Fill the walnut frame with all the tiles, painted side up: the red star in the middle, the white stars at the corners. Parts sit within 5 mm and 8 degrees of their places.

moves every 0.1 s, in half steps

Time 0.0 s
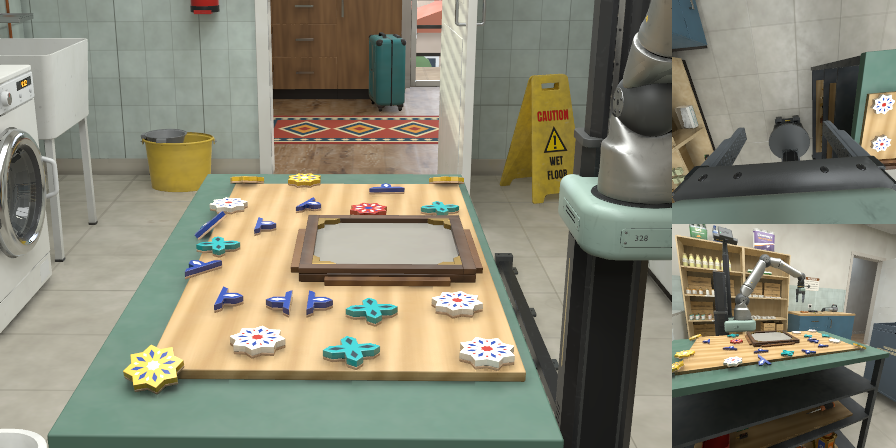C518 R629575496500600500400500502110e633493584

R500500500500500500476
R486506502
R465514505500498500500
R438524508500496500500
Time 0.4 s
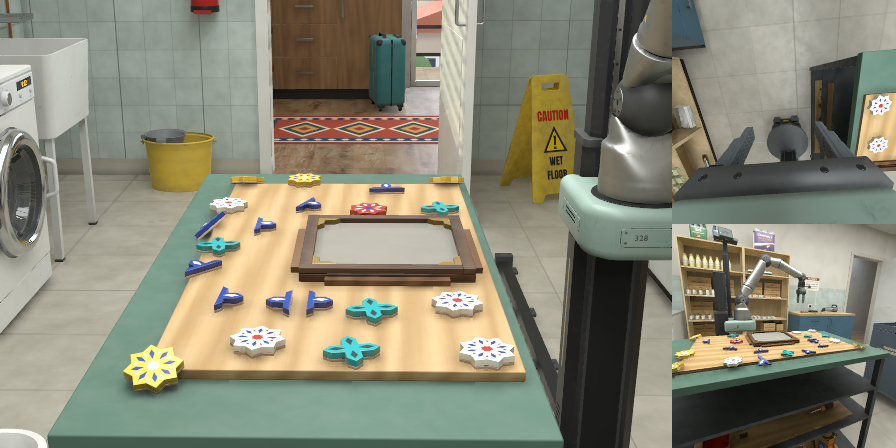C518 R624577497500600500400500501086e632493584

R418532511500496500500
R408538511500496500500
R405538513500496500500
R405536513500496500500
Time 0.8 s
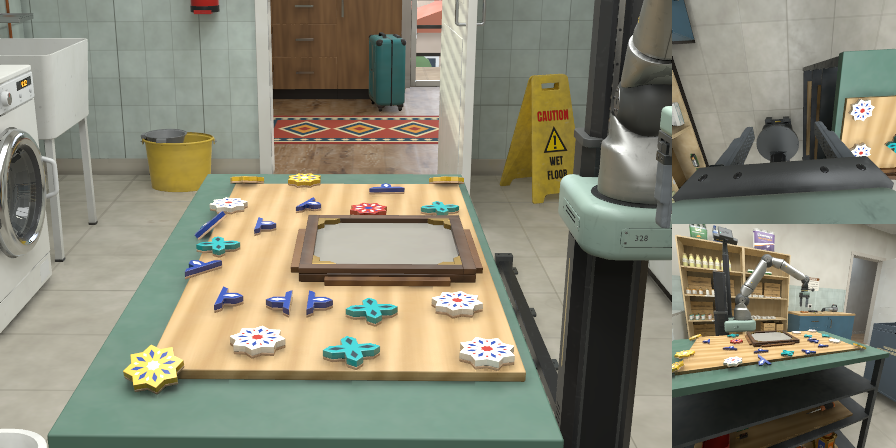C518 R604585499500600500400500498086e625494582

R405536513
R406538511500496500500
R406536511
R406536511500496502500
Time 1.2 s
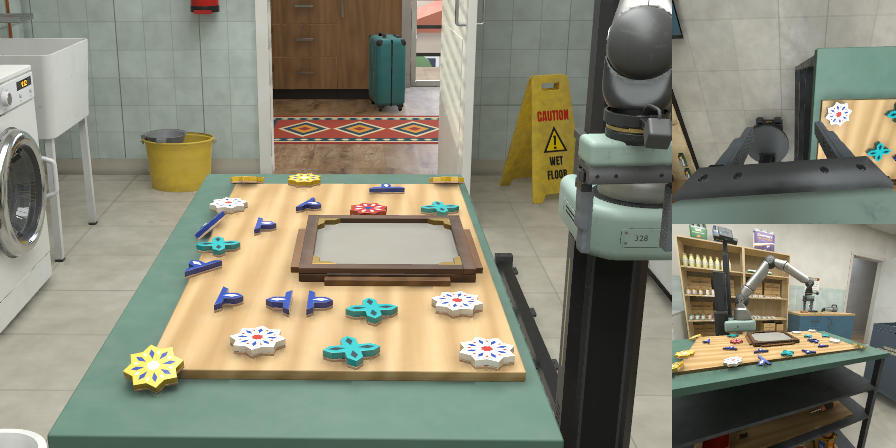C518 R582594502500600500400500495086e616498578

R407538513
R408538511500498500500
R406536511500496500500
R405536513
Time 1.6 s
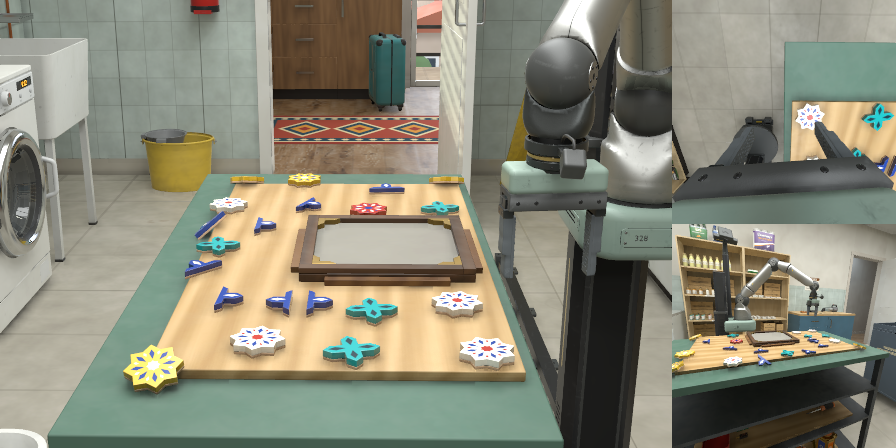C518 R561602504500600500400500493086e606504574

R405538513500496500500
R406538511
R408536511498496500500
R407536513498496502500
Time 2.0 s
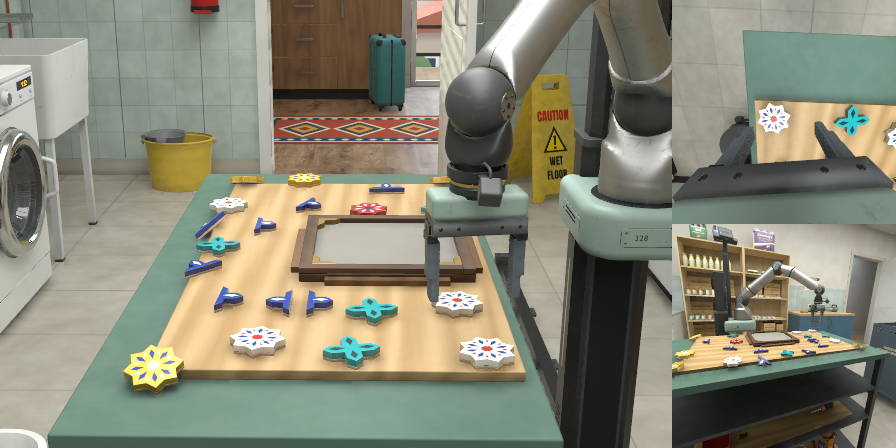C518 R540610507501600500401501490086e593513571

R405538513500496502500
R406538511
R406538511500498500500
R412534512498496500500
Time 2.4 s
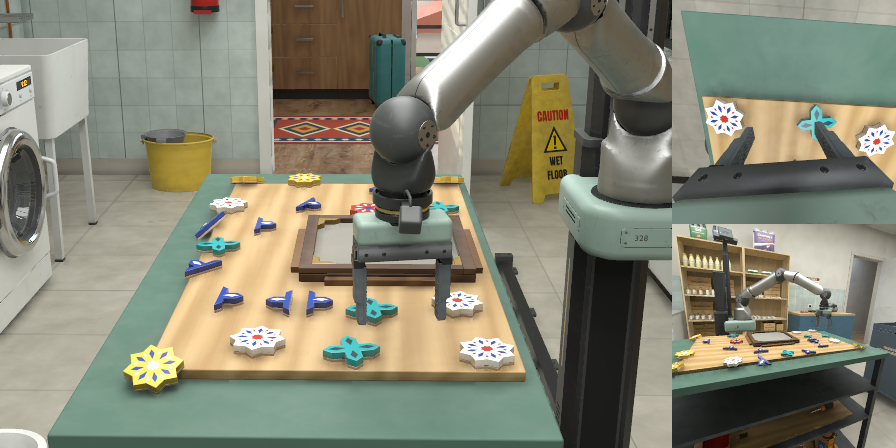C518 R519619510501600500401501487086e580526570

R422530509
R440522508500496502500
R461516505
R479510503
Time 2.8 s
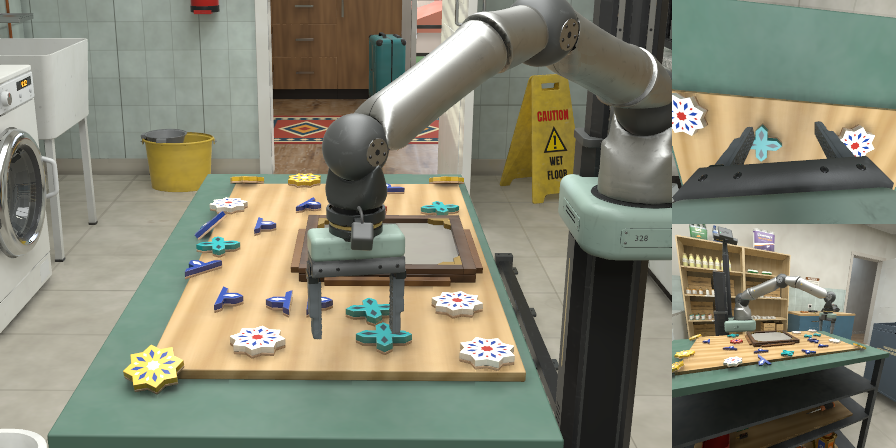C518 R507623511500600500401500485086e571538570

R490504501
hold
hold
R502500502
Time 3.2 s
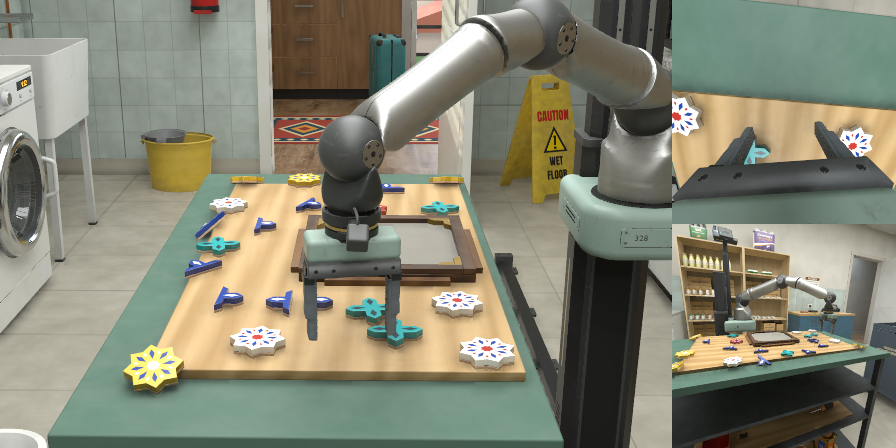C518 R507624511500600500401500485086e571539570

R514502514500506500500
R527504526500512500500
R537504536500514500500
R541506540500516500500
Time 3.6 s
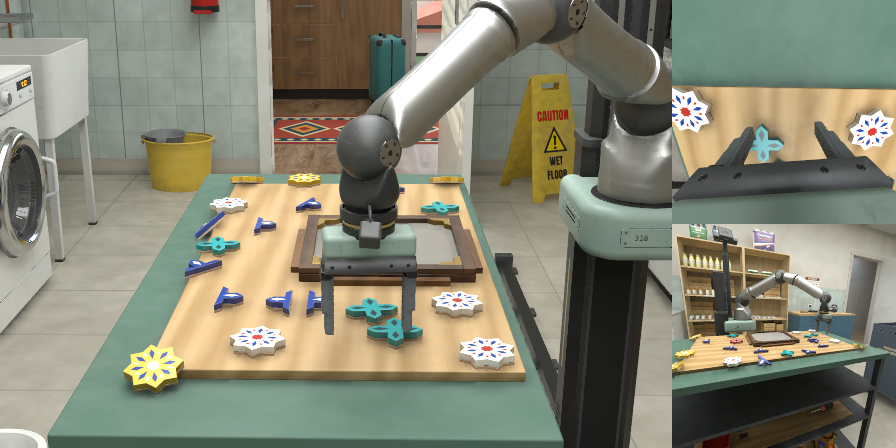C518 R512625516500600500400500492086e574530572

R532504533500514500500
R519504521500510500500
R510504512502506500500
hold
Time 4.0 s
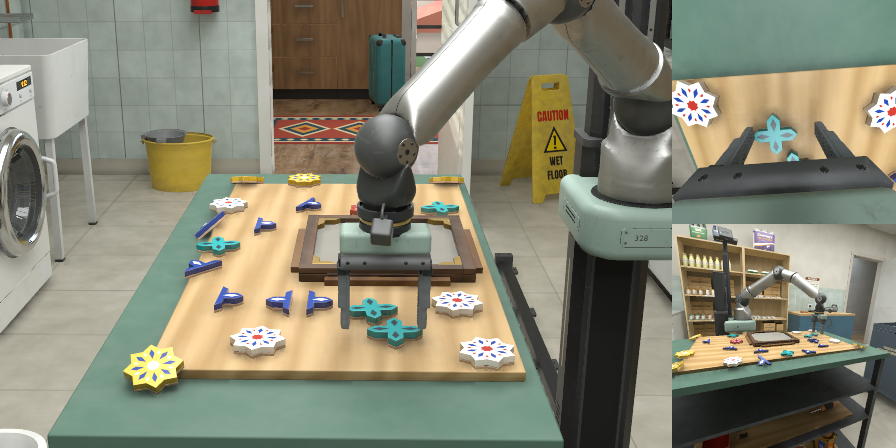C518 R517625522499600500400499501086e578524574

R502500500500502500500
R500500500
hold
hold
R509502507
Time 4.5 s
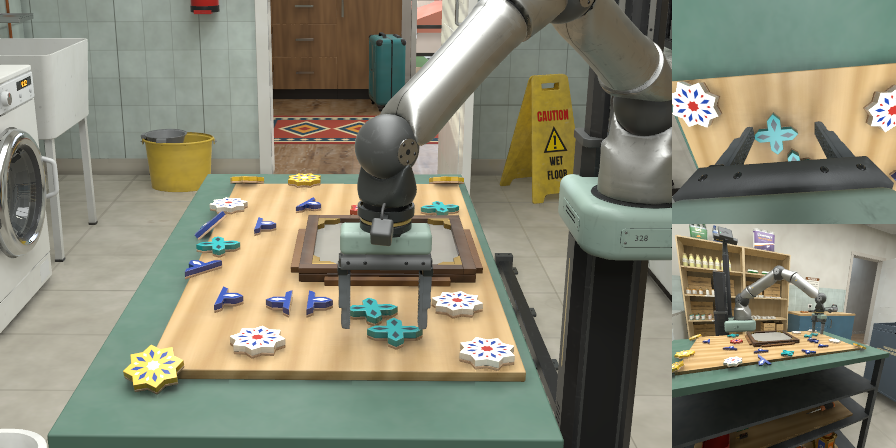C518 R517625522499600500400499501086e578524574

R516504514
R516502514
R514506512
R507514507
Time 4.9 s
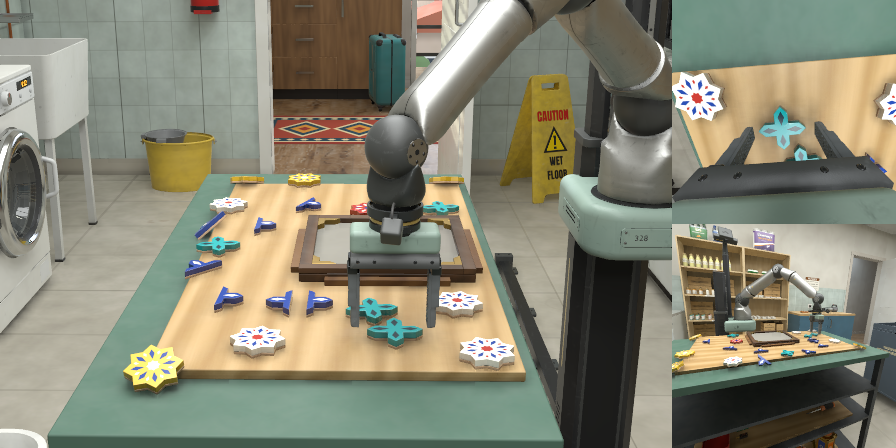C518 R520626525499600500400499501086e579520575

R502522502
R500520500
R500508500
R500502500
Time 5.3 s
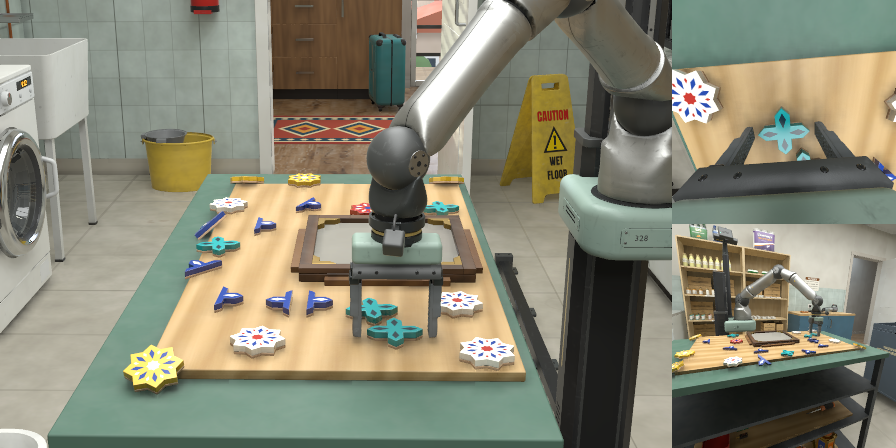C518 R521630525499600500400499501086e579522574

R500502500500500498460
R500500500500500498460
R500500500500500500460
R500500500500500500490
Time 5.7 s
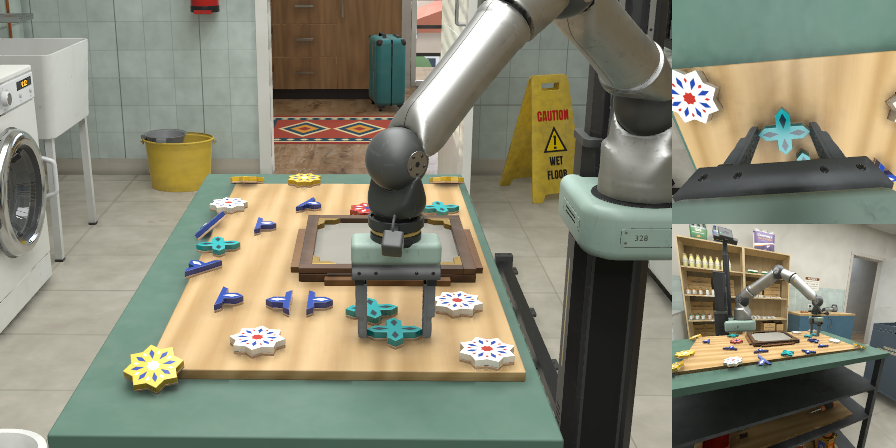C518 R521630525500600500400500501071e578522574

R500500500500500500490
R500500500500500500490
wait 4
R500482502
R501466508
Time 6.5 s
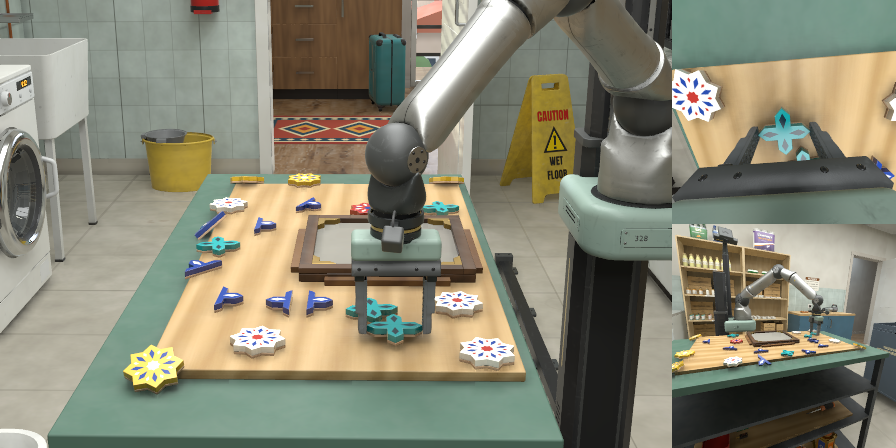C518 R521629525500600500400500501071e579521575

R504460529
R507466551
R510476574500502500500
R514488589
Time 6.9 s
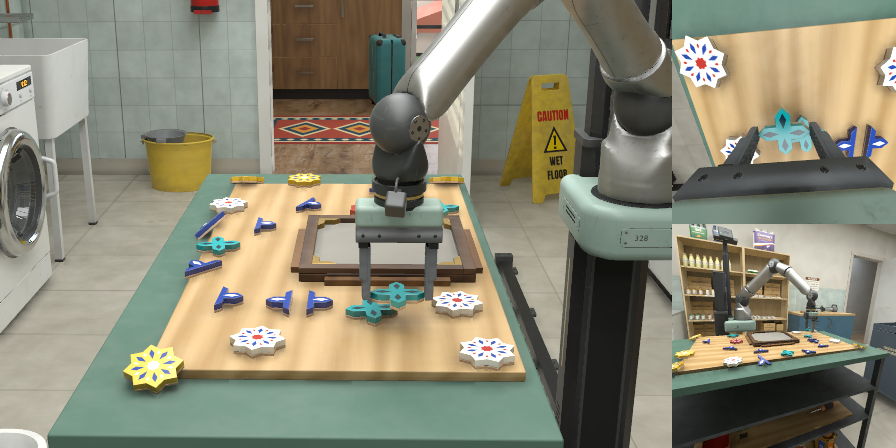C518 R522622536500600500400500502071e581512582

R515496595
R515498597
R515500597
R515500597
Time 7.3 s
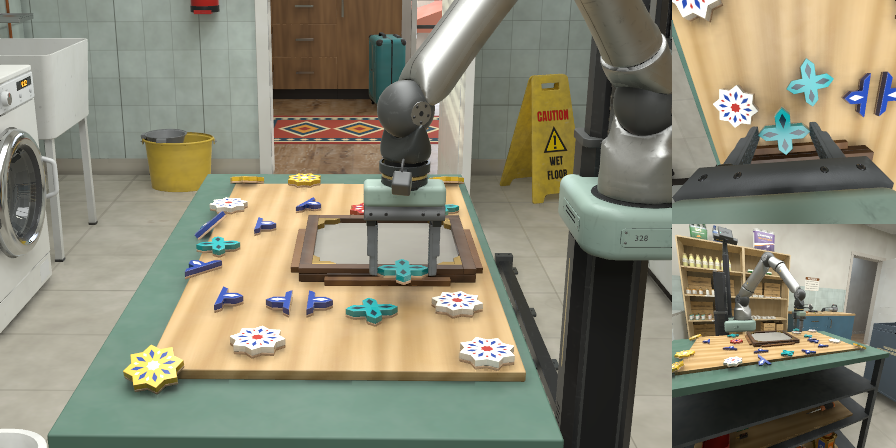C518 R526621560500600500400500502071e584503593

R515500595
R513498595
R513498597
R515500595
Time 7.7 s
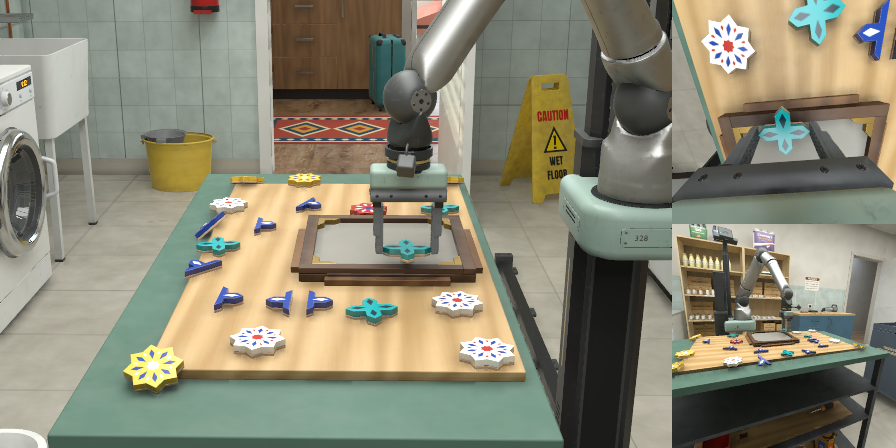C518 R529621581500600500400500502071e586497604

R514502585
R510506572
R507510551502502498500
R503510533
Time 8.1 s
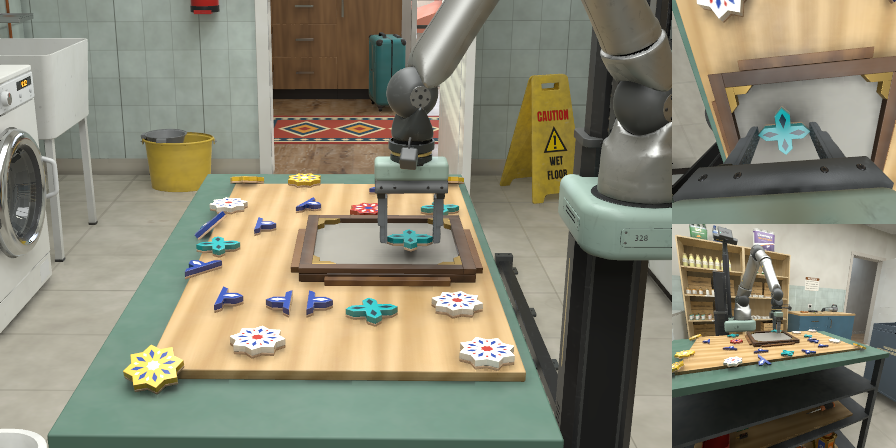C518 R531623596500600500400500503071e586494611

R504508517500500500500
R501506506
hold
hold
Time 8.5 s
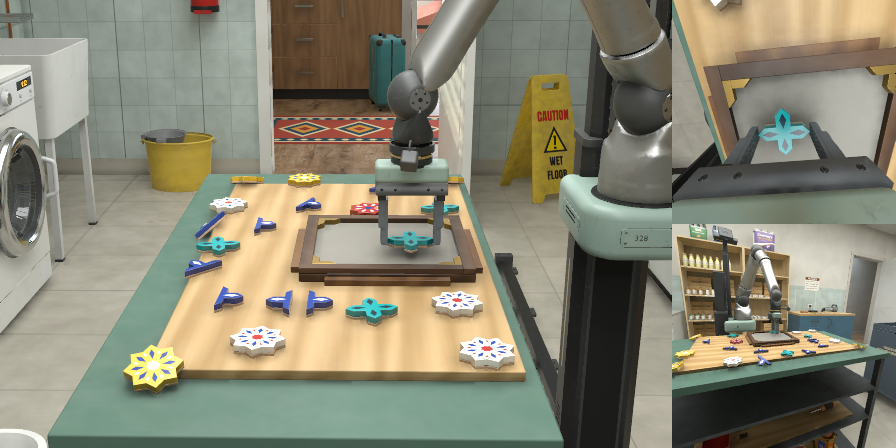C518 R531624597500600500400500503071e585494612

hold
R500488500
R500478500
R500478498
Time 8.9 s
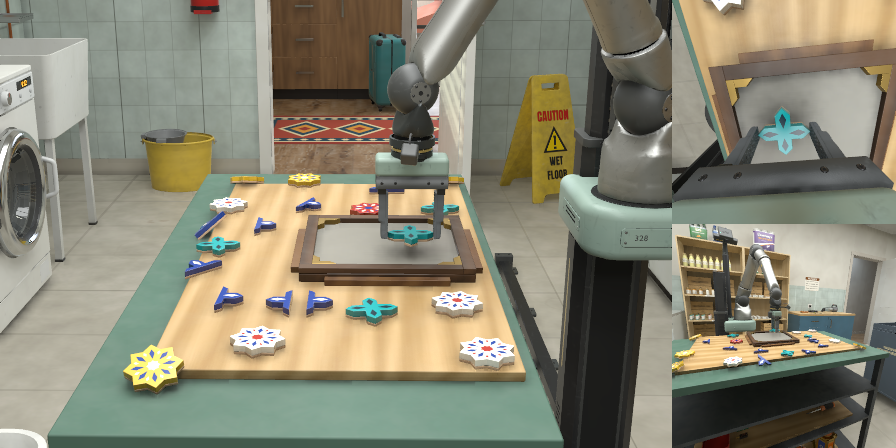C518 R531621597500600500400500503071e587493612

R500484498502500500500
R500490500
hold
hold
hold
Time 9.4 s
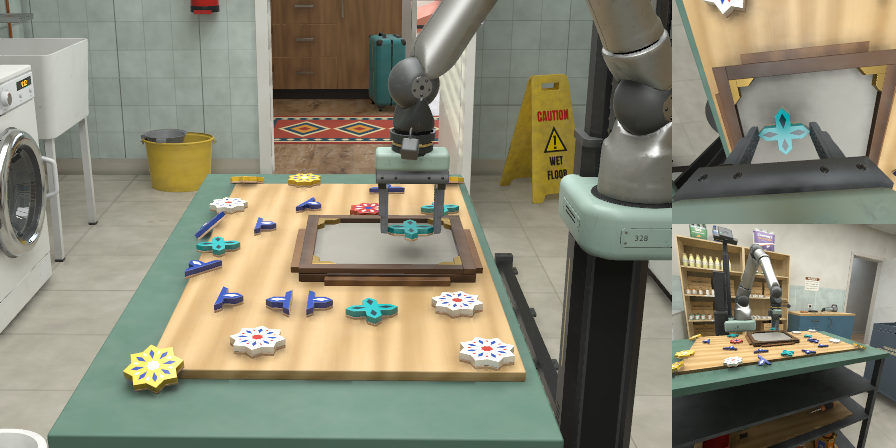C518 R531619597500600501400500503071e589492612

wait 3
R500502500
R500506500
R500510500
R500510500
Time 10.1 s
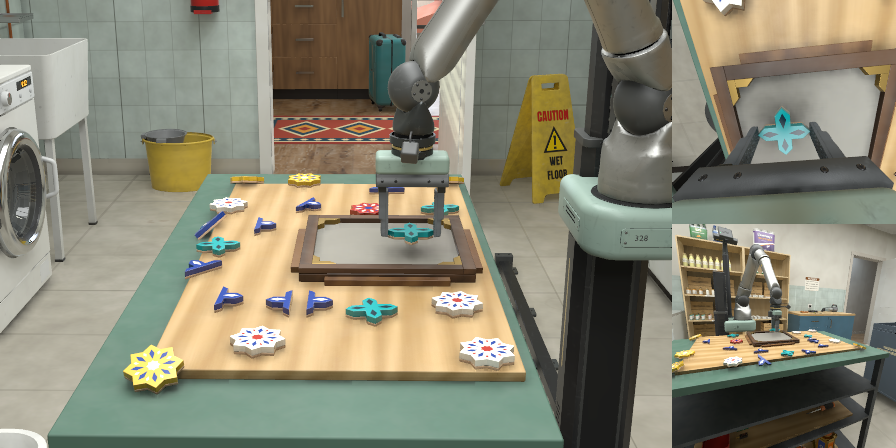C518 R531620597500600501400500503071e588493612

R500510500
R500512500e495506489
R500512500
R500510500
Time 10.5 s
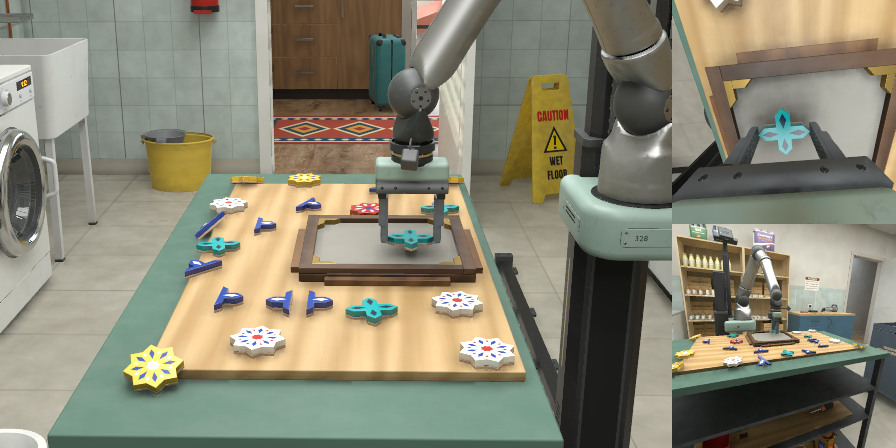C518 R531623597500600501400500503071e586494610

R500510500
R500512500
R500512500
R500510500
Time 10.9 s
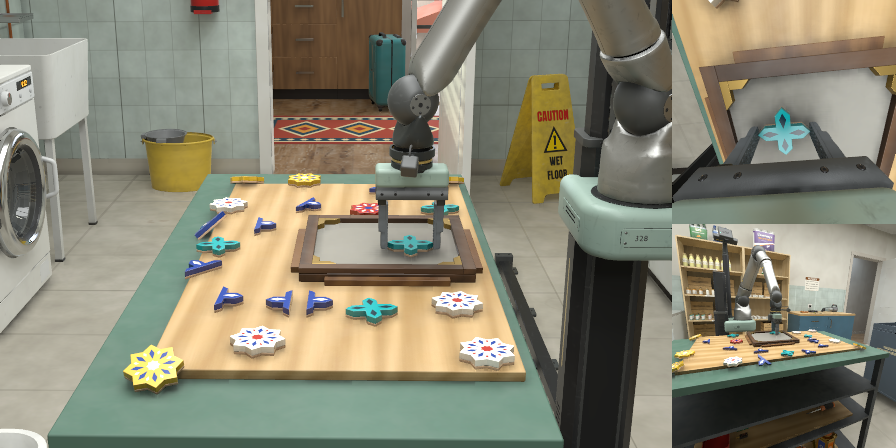C518 R531626597500600501400500503071e585495610

R500508500
R500504502
R500502502500500500510
hold
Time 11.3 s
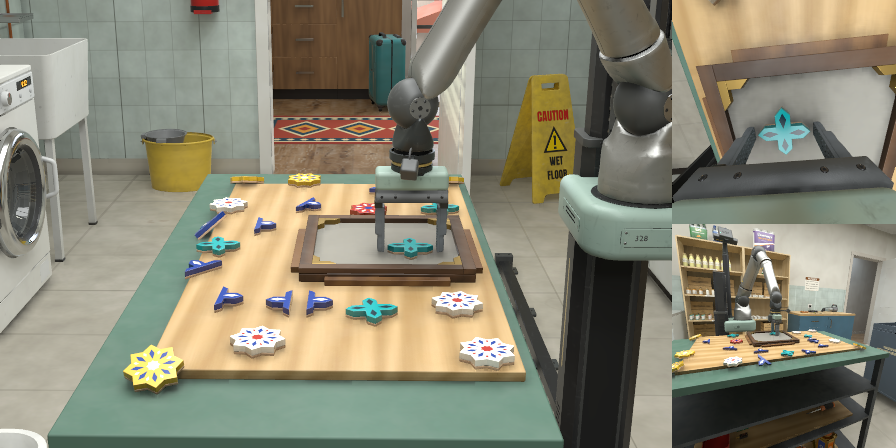C518 R531627597500600501400500503081e584496609

hold
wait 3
R500490498
R503480492500498500500
R508476473500488500500
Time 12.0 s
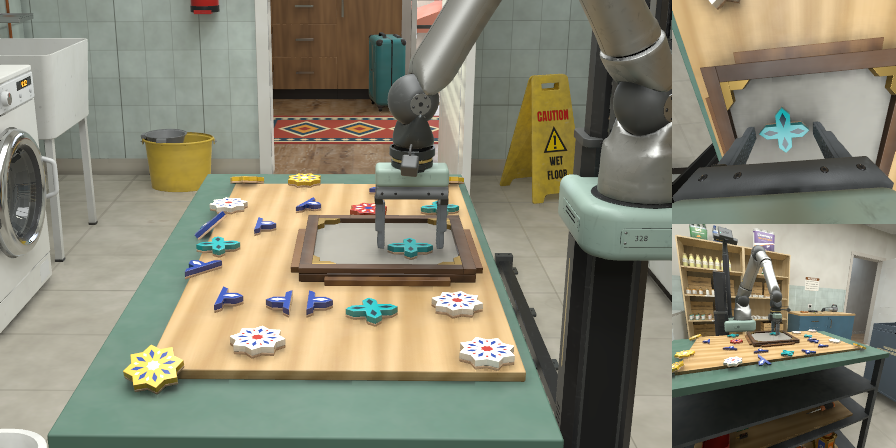C518 R531625597500600501400500503081e586495610

R513480451500480500505
R518486428500478500500
R522494414500476500500
R523498406500476500500
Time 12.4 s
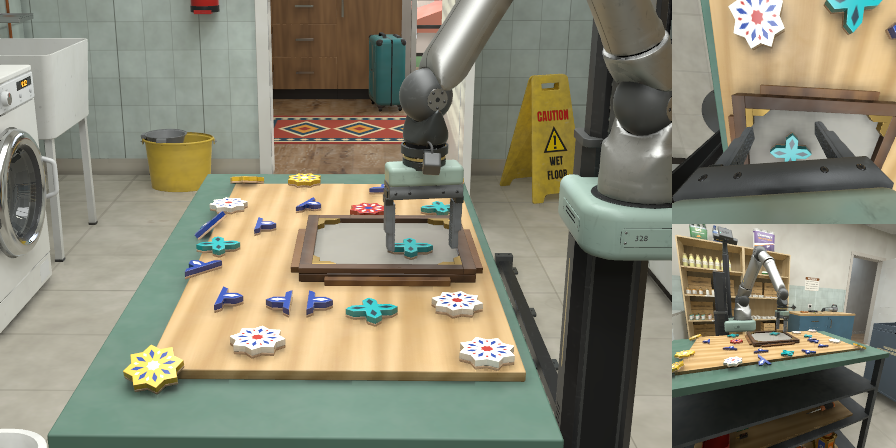C518 R535621582500600501401500485086e589494605

R523500408498476500500
R525500409498476500500
R525502411500478500500
R522504416500478500500
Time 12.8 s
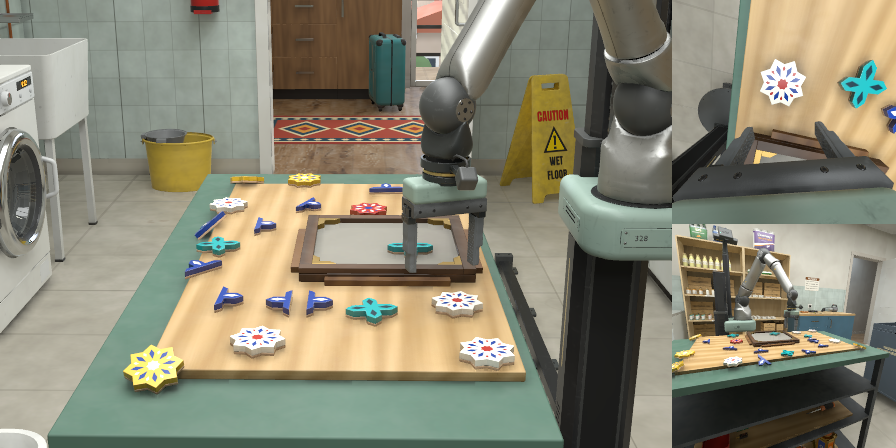C518 R541621561500600501405500468086e591496597

R518508430498478500500
R513514451498480500500
R508516469500482500500
R504514484
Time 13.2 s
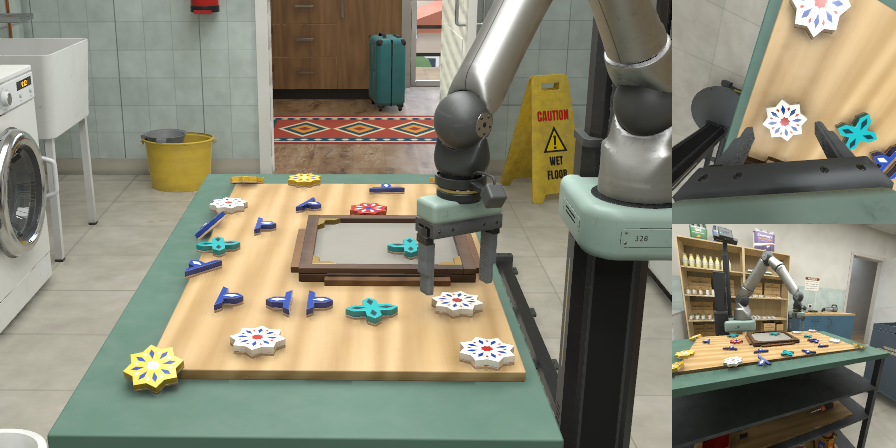C518 R544624550500600500412500453086e590500592

R501510494500496500500
hold
hold
R500500500
hold
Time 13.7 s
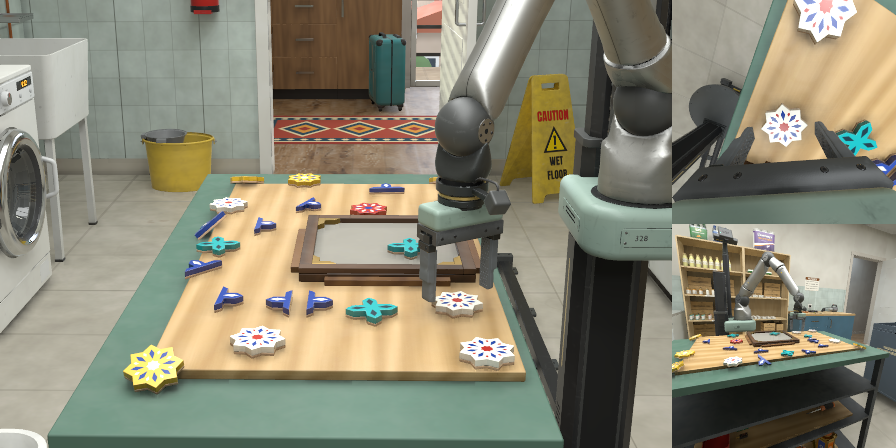C518 R544625549500600500412500452086e589501591

hold
R500506500
R500512500
R500516500
R500516500
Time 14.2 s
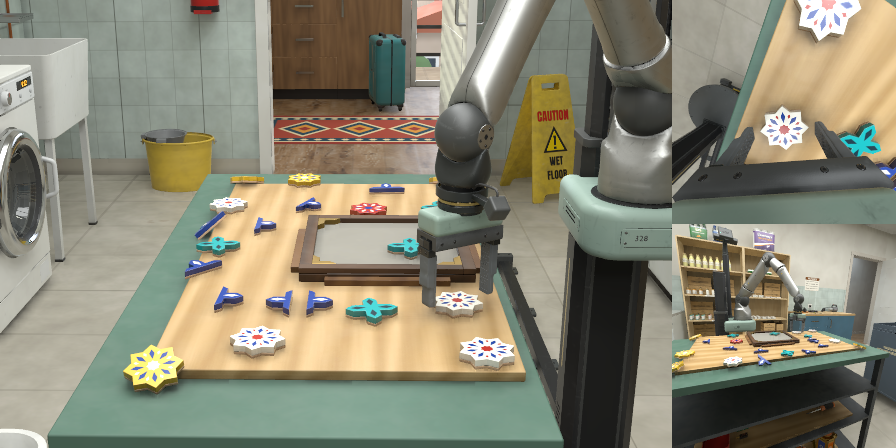C518 R544628549500600500412500452086e588502590

R498512500
R500506500
R500502500
hold
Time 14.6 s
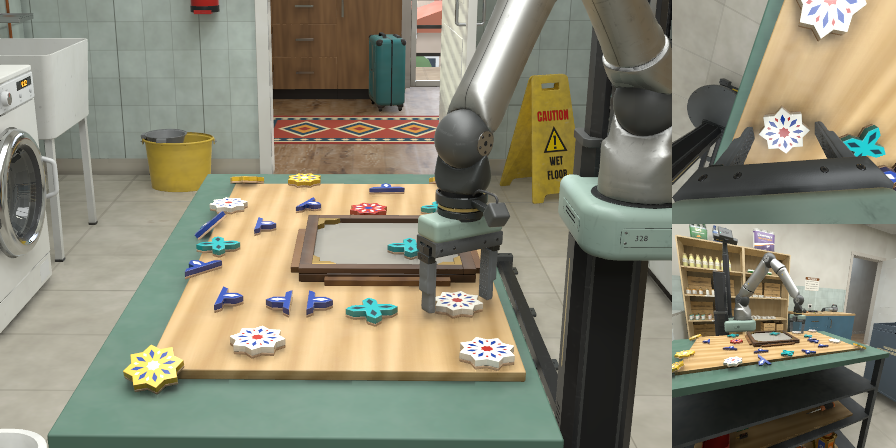C518 R544629549500600500412500452086e587503589

R500500500500500500460
R500500500500500500460
R500500500500500500460
R500500500500500500490
R500500500500500500490
R500500500500500500490
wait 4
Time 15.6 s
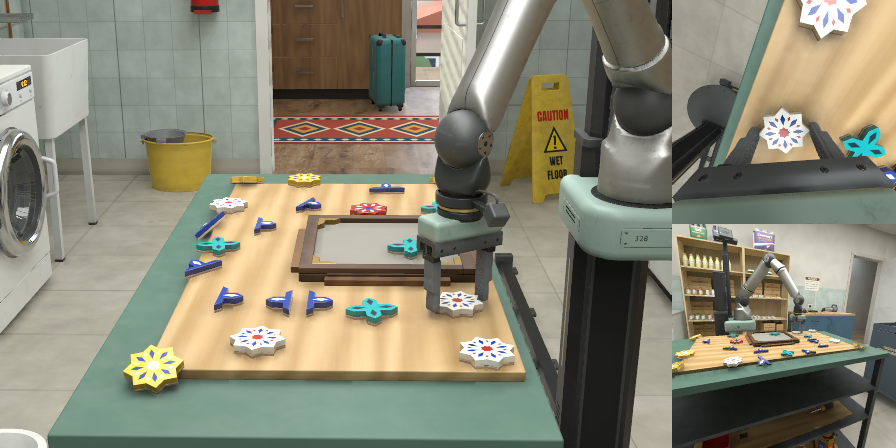C518 R544629549500600500412500452072e587503589

R500482502
R499462508500498500500
R498458528500494500500
R495464550500488500500
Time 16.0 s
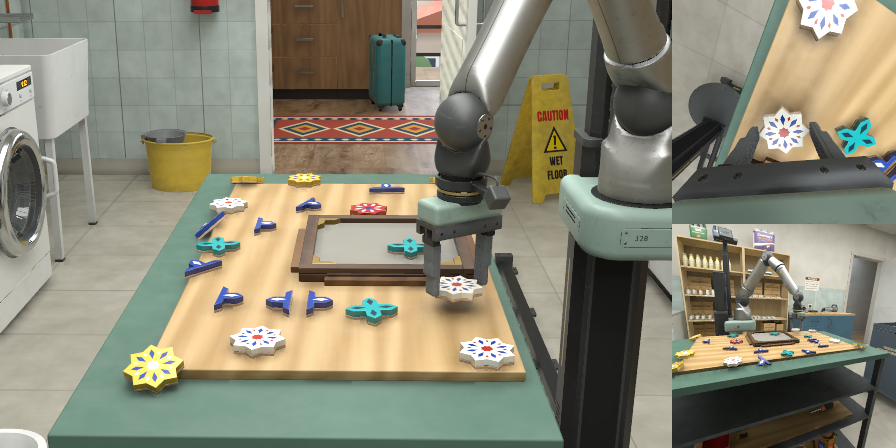C518 R544624550500600500413500450072e590499594

R494474572500486500500
R492486588500488500500
R491494594500488498500
R493498592500486498500
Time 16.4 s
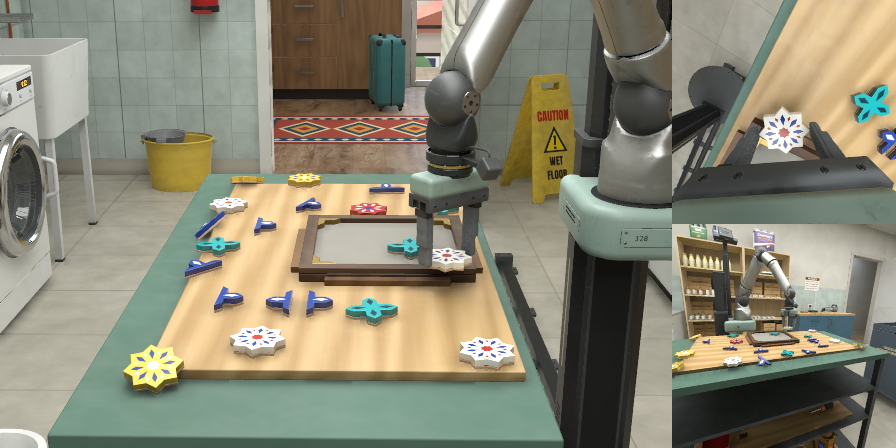C518 R542619570500600500419500441072e591493605

R495502582500486500500
R494504570500488500500
R495506552500488500500
R497506534500490500500
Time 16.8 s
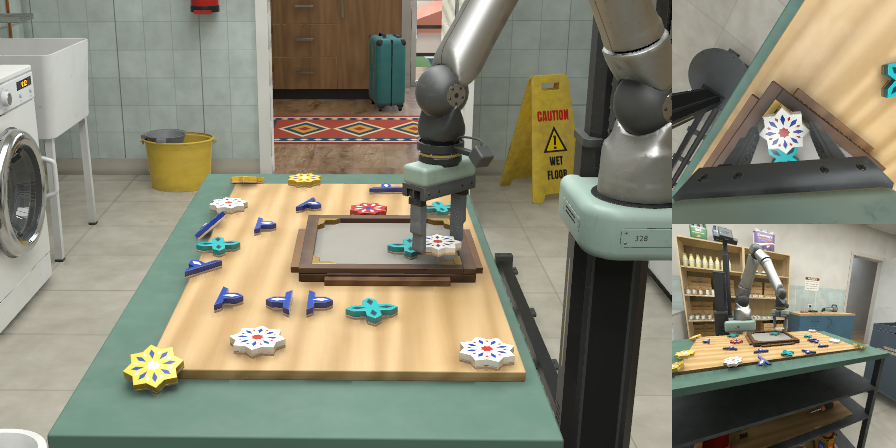C518 R540620584500600500425500434072e590491613

R498504516
R499502506502498500500
R500502502
hold
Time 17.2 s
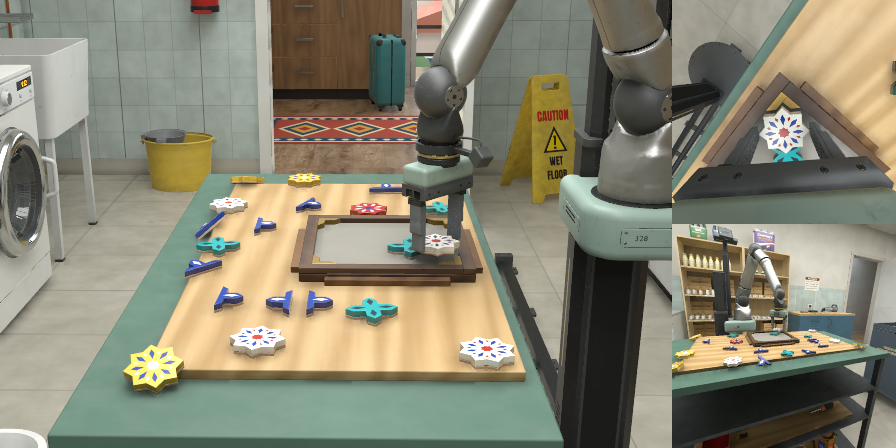C518 R540621588500600500427500431072e590491614

hold
hold
R500500498
R500504498
R498508500
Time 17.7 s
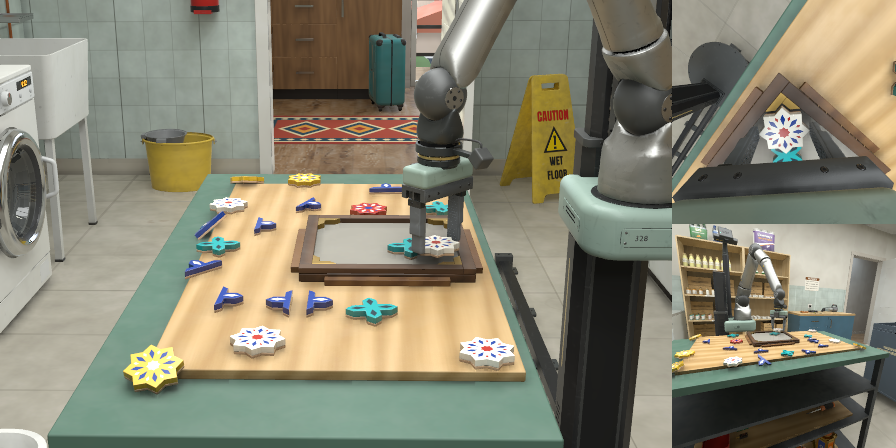C518 R540622587500600500427500431072e589492613

R498508500
R500508500
R500508500
R500508500
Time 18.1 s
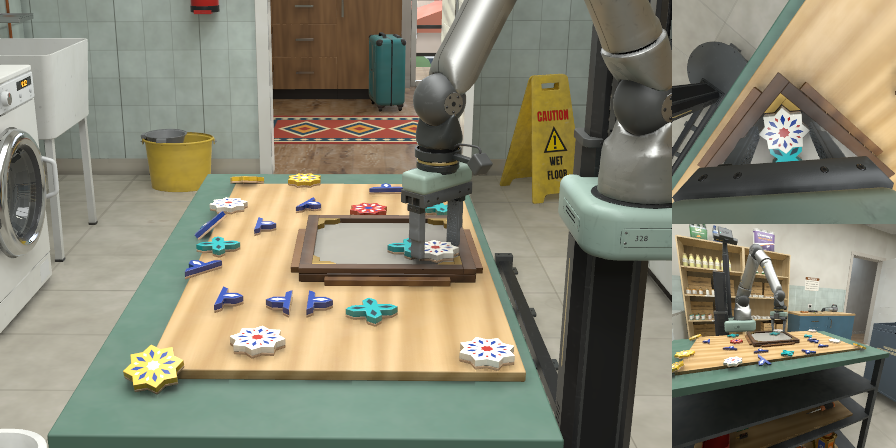C518 R540624587500600500427500431072e588493613

R500508500
R500506500
R500504500
R500504500500500500510
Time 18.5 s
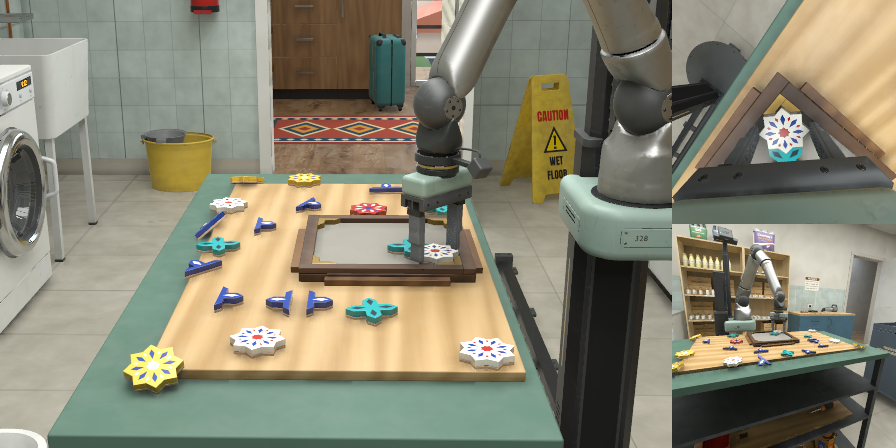C518 R540625587500600500427500431072e587493612

R500502500500500500509
hold
hold
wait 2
R498492500500502500500
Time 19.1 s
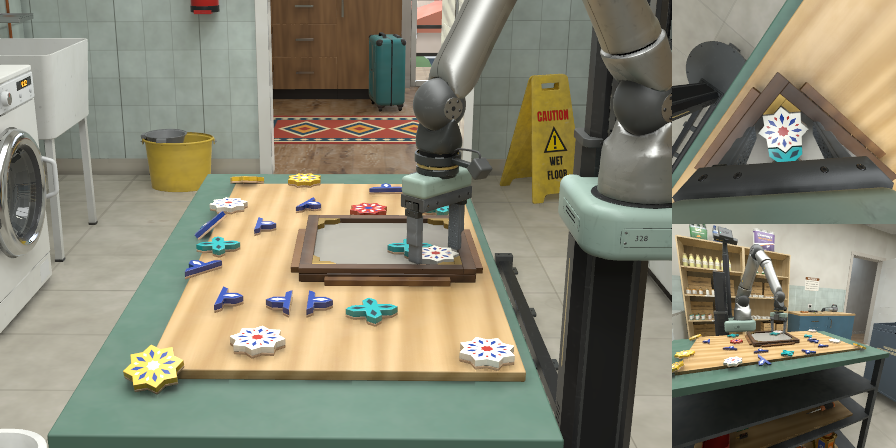C518 R540625587500600500427500431081e587493612

R493484495500504500500
R474484482500514500500
R452486469500524500468
R429490456500528500500
